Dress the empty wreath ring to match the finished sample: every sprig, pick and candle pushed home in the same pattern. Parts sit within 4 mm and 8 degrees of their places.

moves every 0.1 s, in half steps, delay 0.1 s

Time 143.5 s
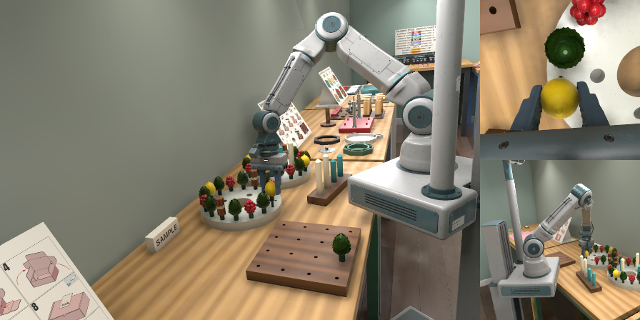C519 R512625525496600492413500549038e573507555

R501524502
R501514502
hold
R500504500
hold
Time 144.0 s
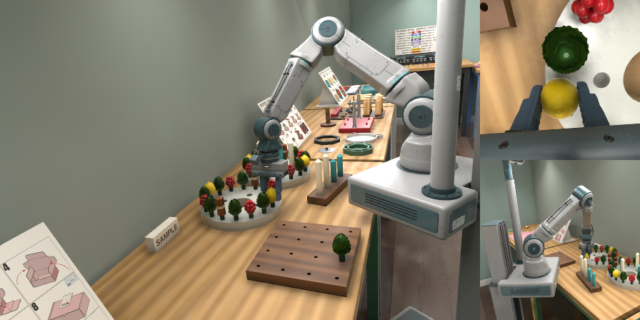C519 R512629526496600492413500549038e572509555

R500504500500500500515
hold
hold
hold
R502500499
hold
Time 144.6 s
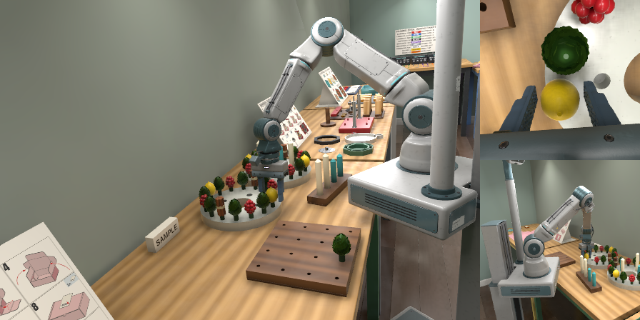C519 R512629526496600492413500549053e571509555

hold
hold
R500482500
R500462500
R501438497
R505426488
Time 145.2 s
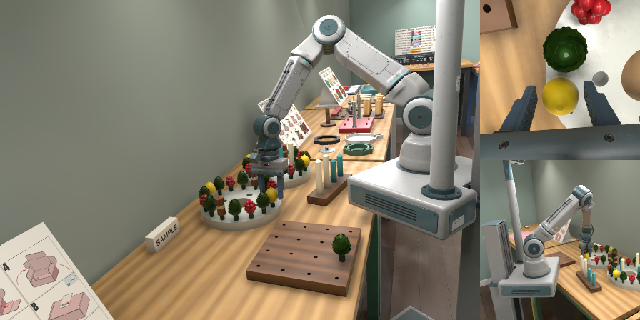C519 R512624525496600492413500549053e575505555

R515432463
R526450437500500500503
R533472416
R538488407499502498500e500476455
R540498401e492482453
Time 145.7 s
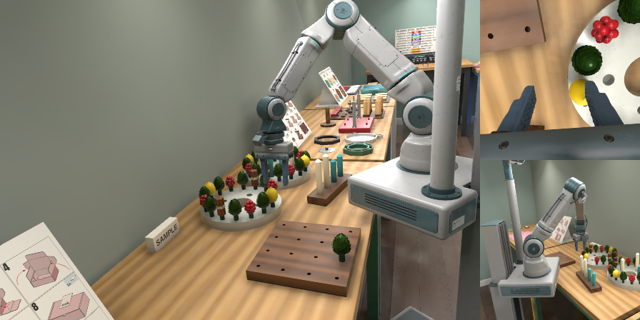C519 R518611511495600493413500549056e580495545

R542500402e489482447
R542502402500502500500e489482443
R542502402e489486443
R540502403
R540502403500502500500
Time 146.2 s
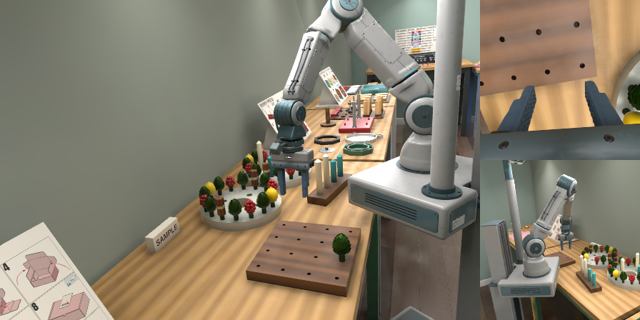C519 R529611485495600493414500551056e577491530

R540502401
R540502401
R542502402
R542502402
R540504406499502498500
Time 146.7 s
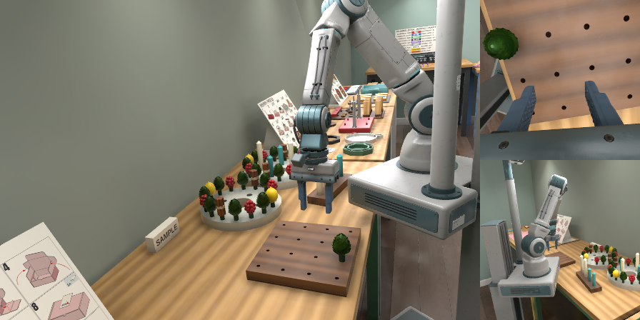C519 R539612459495600493414499552056e574490512

R536508417
R526514440
R515518463
R506514486
hold
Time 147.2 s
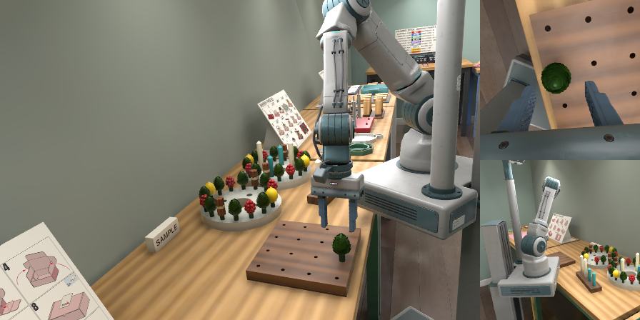C519 R546615442496600493415500553056e571493501

hold
hold
R504512498
R504528498
R504546498e476524479
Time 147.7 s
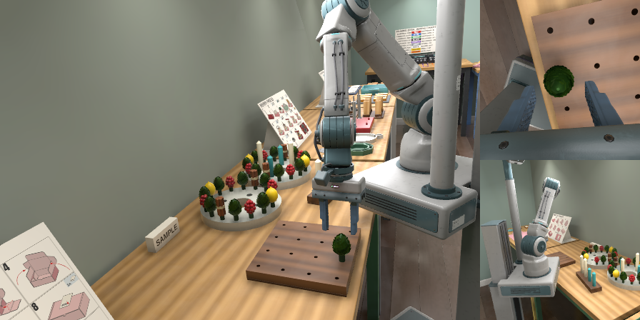C519 R546617442496600492415500553056e570494500

R502556499e473528473
R501552502e477526473
R501538502e485518479
R503518501e492510488
hold
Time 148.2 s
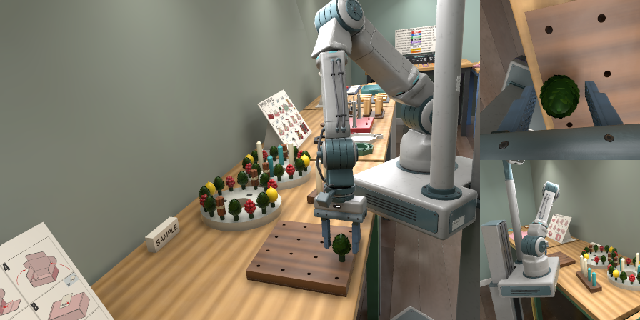C519 R546629442496600492415500553056e565499494

R500500500
R500500500501500502460
R500500500501500502460
R500498500500500500460
hold
